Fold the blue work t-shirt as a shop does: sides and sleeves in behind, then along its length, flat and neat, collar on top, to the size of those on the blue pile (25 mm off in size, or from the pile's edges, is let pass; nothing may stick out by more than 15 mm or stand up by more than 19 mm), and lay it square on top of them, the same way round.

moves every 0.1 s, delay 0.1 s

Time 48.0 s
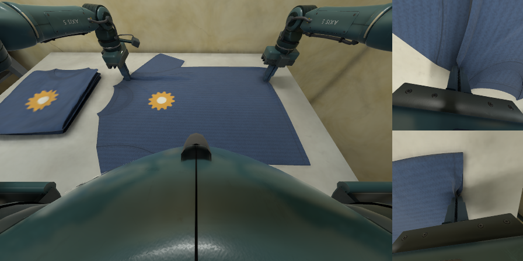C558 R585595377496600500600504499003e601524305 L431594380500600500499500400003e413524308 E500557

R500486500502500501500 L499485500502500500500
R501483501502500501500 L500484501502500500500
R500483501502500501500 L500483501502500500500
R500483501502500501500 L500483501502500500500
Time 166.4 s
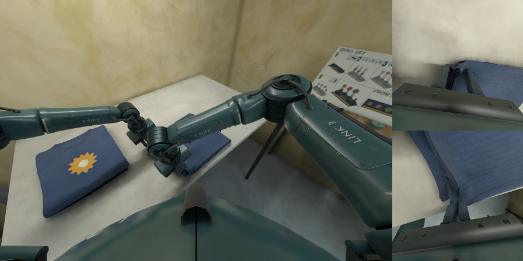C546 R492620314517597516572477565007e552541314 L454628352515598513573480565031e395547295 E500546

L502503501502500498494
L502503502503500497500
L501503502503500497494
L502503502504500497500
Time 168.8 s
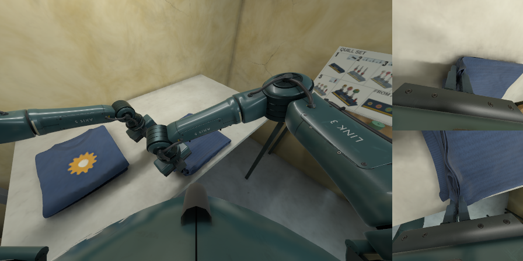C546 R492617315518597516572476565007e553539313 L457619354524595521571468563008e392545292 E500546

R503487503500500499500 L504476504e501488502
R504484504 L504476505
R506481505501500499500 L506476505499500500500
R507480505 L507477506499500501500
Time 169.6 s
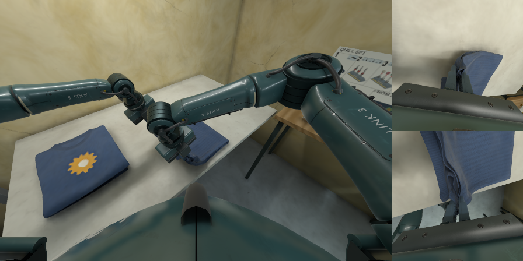C546 R497602319519597517572475565007e559530313 L462600359522595520571470564008e396537295 E500546

R503494502 L502496502
hold
L500499500
hold
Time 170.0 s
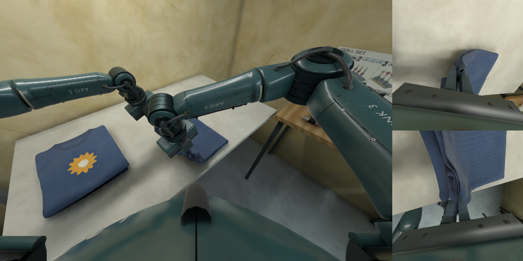C546 R498599319519597517572475565007e560529313 L462598359522596520571470564008e397536296 E500546

L500500500
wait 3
R500499500
R501496501 L501497501500500501500
R502493502 L503493503499500501500
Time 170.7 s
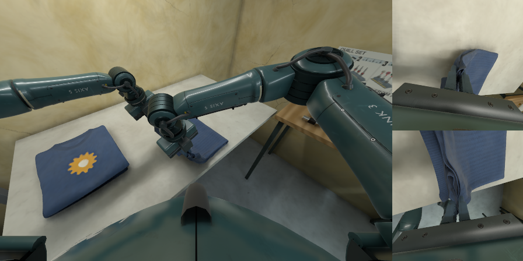C546 R498599319519597517572474565007e560528313 L462598359522596520571471564008e397536296 E500546

R504489504 L506488505499500501500
R506485506500500501500 L507485506499500502500
R508481507499500501500 L508481507498500502500
R509478507499500501500 L509477508498500502500
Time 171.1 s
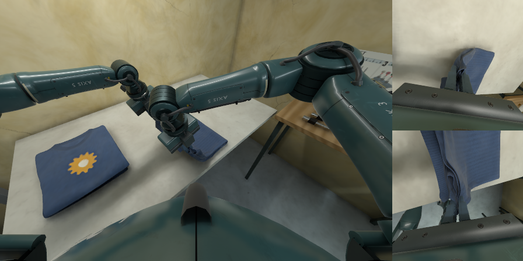C546 R500593321518597517572475565007e564525313 L465592362519596518572474565008e401533299 E500546

R508476507499500501500 L508475508498500502500
R508475507499500501500 L507475506498501502500
R508474507499500501500 L505475504498501502500
R507474506499500501500 L503474503498500502500
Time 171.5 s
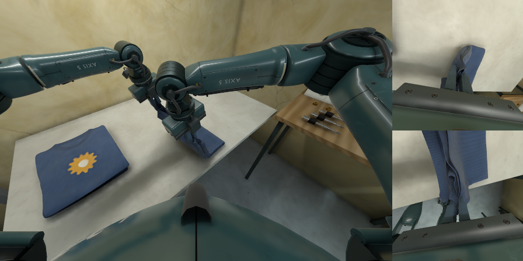C546 R504583325516598515573478565007e569521311 L468581365517598515573478565008e407528302 E500546

R507474504498499502500e510487495 L503474501499499502500
R507474504499498502500 L503474499499498502500
R507474502500497502500 L503474498499497502500e508483500
R508474501499496502500 L504473497499496502500
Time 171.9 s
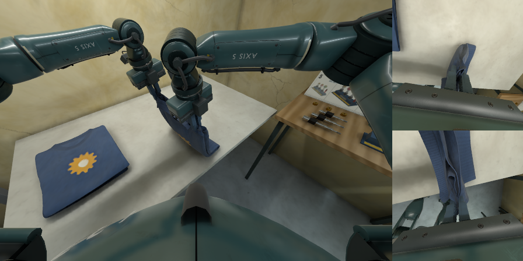C546 R507571327513598513572481567007e574515309 L470570365513598513572481567008e411522303 E500546

R509474501499496502500 L504473496499495503500
R510474501500495502500 L504474495499495502500
R511476500500493501500 L504476492500494502500
R512476500500492501500 L503476489500492502500
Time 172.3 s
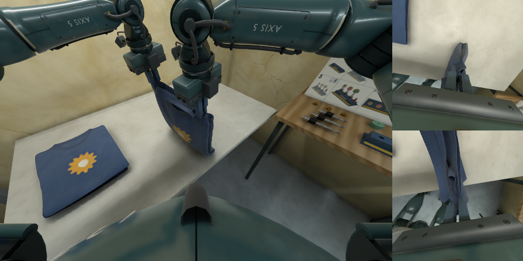C546 R511559327509599513567484573007e580511306 L471558363509599513567484572008e414515302 E500546

R513477499500491502500 L503477486500490502500
R513479498500490502500 L503479483500490502500
R513481499500489501500 L502481482500489501500
R513483499500489500500 L501483482500489500500
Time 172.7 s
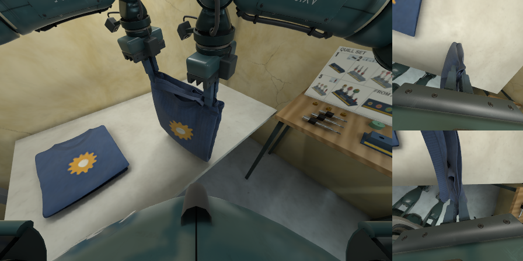C546 R517548326504599514554486583007e587510303 L473547355504599515554485583008e414509300 E500546

R512486500500489499500e512490491 L502485482500489499500
R512487500501489499500e511486488 L503487482500489499500
R511488500501489499500e510490490 L503488481500489499500
R510490501501489499500 L503490481500489499500
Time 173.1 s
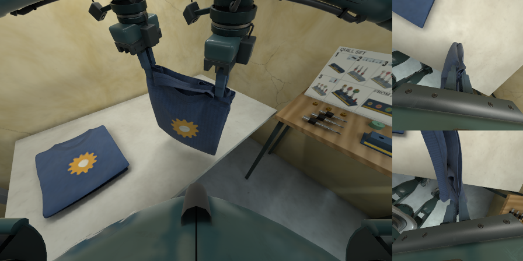C546 R522543326502599516541485590007e592505299 L474542348503599516542485590008e412505297 E500546

R510492502500489499500 L503491482500488499500
R510493501500488498500 L504493482500488499500
R509494501501488498500e508497494 L504494482500489499500
R508496501501489499500e508492491 L504495482500489499500
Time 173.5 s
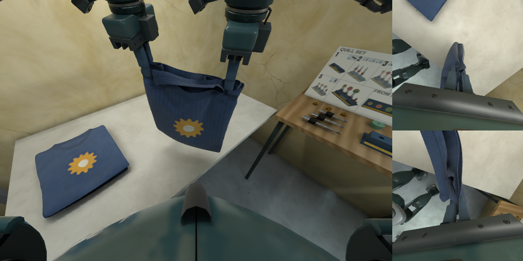C546 R527540327502599516525484596007e595505297 L475538340501599517525484595008e410502294 E500546

R507497501500489499500e507495493 L505496482500489498500
R507497502500489499500 L505497483500489498500
R506497502500491499500 L504498485500490499500
R505498501500492499500 L503499487500492499500
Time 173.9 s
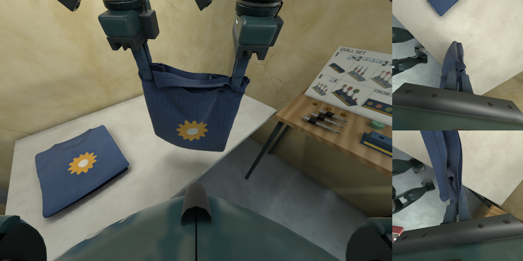C546 R530538327500599517507483598007e598504295 L477537331500599517508483598008e410499291 E500546

R503499501500494499500 L503499491500494499500
R502500501500496499500 L502499494500495499500
L501499497
hold
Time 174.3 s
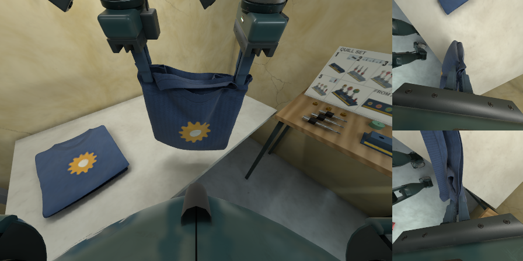C546 R531538328500599517501483599007e599505295 L478536328500598518501482598008e409498290 E500546

L500500500
hold
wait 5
B501501506
B501503516
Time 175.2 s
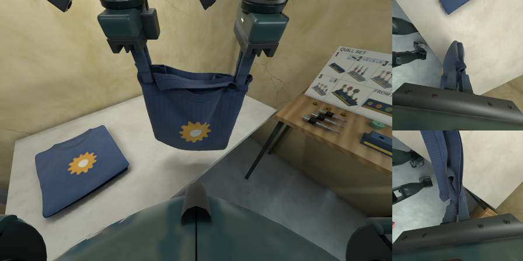C546 R531538328500599517501483599007e598505295 L478537328500598517501483598008e409498290 E500546

L499500500 B502506528
B503508539
B504510549
B504512557
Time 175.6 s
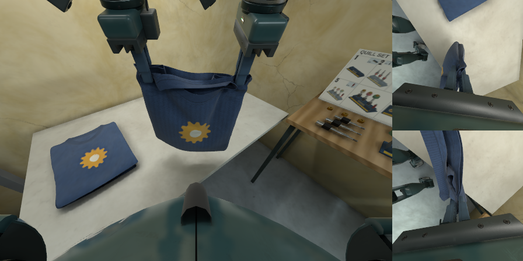C546 R531538328500599517501483599007e596505297 L478537328500598517501483598008e407498289 E500546

B504514564
R499499500501499500500 B505515569
B505515573
R500500500 L500500500500499500500 B505516576
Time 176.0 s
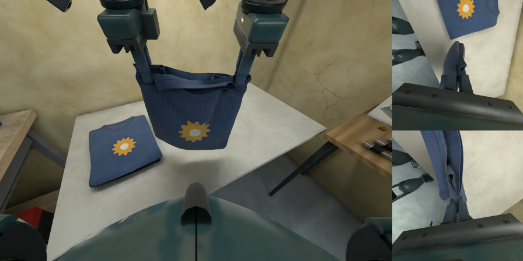C546 R531538328500598518500482598007e596505298 L478537328500598517501483598008e407499288 E500546

B505516576
B505516574
B504515571
B504514565
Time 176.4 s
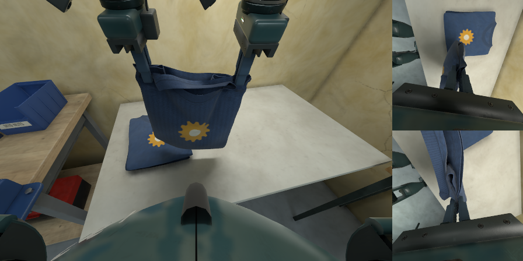C546 R531538328500598518500482598007e596505297 L478537328500598517500483598008e407498288 E500546

B504512558
B504510550
B503508541
B502506531
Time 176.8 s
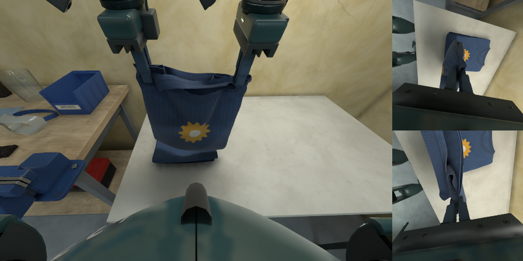C546 R531538328500598518500482598007e597505296 L478537328500598517500483598008e408498289 E500546

B501504519
B501502508
hold
hold
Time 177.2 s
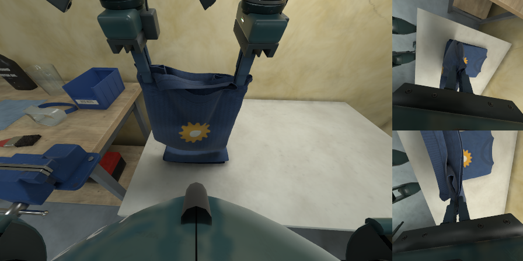C546 R531538328500598518500482598007e599505295 L478537328500598517500483598008e409498290 E500546

hold
hold
hold
hold
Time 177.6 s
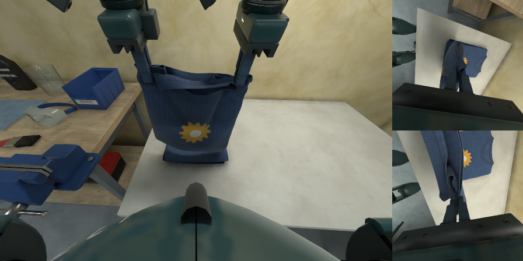C546 R531538328500598518500482598007e599505295 L478537328500598517500483598008e409498290 E500546

hold
hold
hold
hold
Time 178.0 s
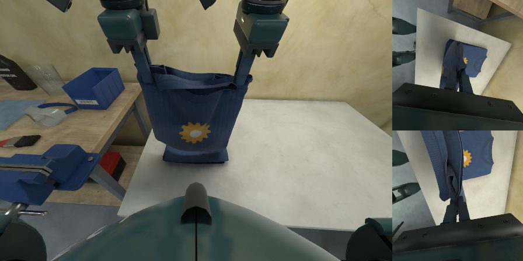C546 R531538328500598518500482598007e599505295 L478537328500598517500483598008e409498290 E500546

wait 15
R500501499 L500501499
R501501498 L500502497
R501502496500499500500 L500503495
R501503495 L501504494
R501505494 L501506493500499499500
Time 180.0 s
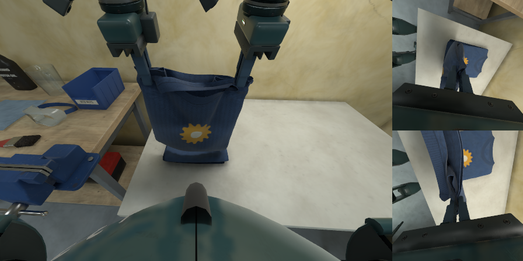C546 R531539326500598518499482598007e600505294 L478538326500598518500482598008e409499290 E500546

R502506494499499499500 L501508492499499499500
R502506494 L500508492
R501507494499498500500 L500509492
R501507494 L500509492499499500500
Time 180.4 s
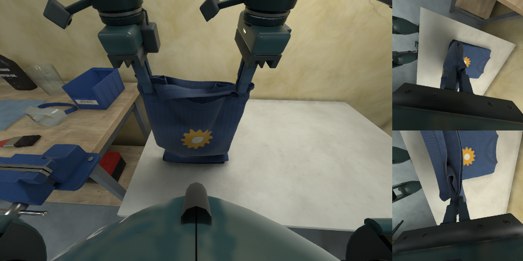C546 R532542324501599517498483599007e601507294 L478542323501599517500483599008e407500290 E500546

R501507494499499500500 L500509493
R500508495499499499500 L500509493499500500500
R500509496498499499500 L500510494498500500500
R500509496498499500500 L500510494
